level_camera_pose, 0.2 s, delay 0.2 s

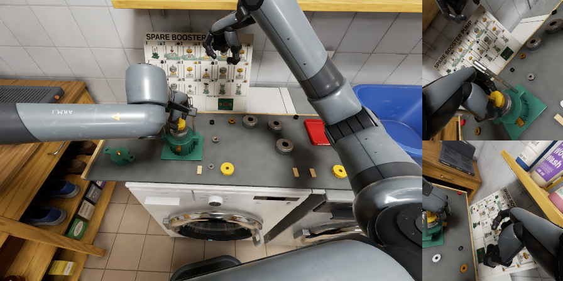R 33 270 515, 0 100 -1, -74 1 67, 20, tips 17 21 108, 26 71 109, 6 44 74, -13 40 66. L -100 398 391, -10 99 2, -22 0 -98, 37, tips 17 -17 124, 26 -71 124, 6 -70 125, -14 -43 56. Base. Head -12 52. Camera 545, 0 78 62, 100 0 0
R508567379500600499426501567020t500500500i500500500m500500500r500500500 L475599348490599502478500402037t500500500i500500500m500500500r500500500 B500500500 E500500

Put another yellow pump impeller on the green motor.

Rr500500499 L475602348490600502478500402021t501489499i500505499m500505499
